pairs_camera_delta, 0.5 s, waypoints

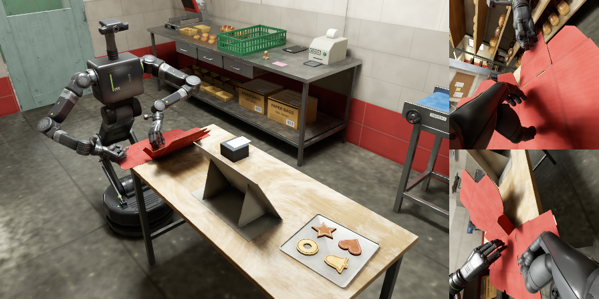R -539 -4 2044, 66 -35 67, 60 78 -18, 0, tips 21 44 80, 18 47 124, 6 43 74, -10 40 67, -22 39 60. L -373 -26 2126, 38 90 21, 44 -38 81, 59, tips 14 -10 124, 21 -85 125, 4 -84 125, -12 -85 122, -26 -83 111. Base. Camera 1879, -4 -86 -50

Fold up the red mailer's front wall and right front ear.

R: position x=-53 y=+6 z=+71 rotation rx=+19.6 ry=+0.6 rz=+7.9 thumb thumb_x=+0 thumb_y=+0 thumb_z=+0 index index_x=+0 index_y=+1 index_z=+1 middle middle_x=+0 middle_y=+1 middle_z=+0 ring ring_x=+0 ring_y=+0 ring_z=+0 little little_x=+1 little_y=-1 little_z=+0 | L: position x=+9 y=-3 z=+1 rotation rx=+8.9 ry=-17.9 rz=+7.6 grip=+1 thumb thumb_x=+0 thumb_y=+0 thumb_z=+0 index index_x=+0 index_y=+0 index_z=+0 middle middle_x=+0 middle_y=+1 middle_z=+0 ring ring_x=+0 ring_y=+0 ring_z=+0 little little_x=-1 little_y=-4 little_z=-1 | base forward=+0 left=+0 turn_left=+0.0
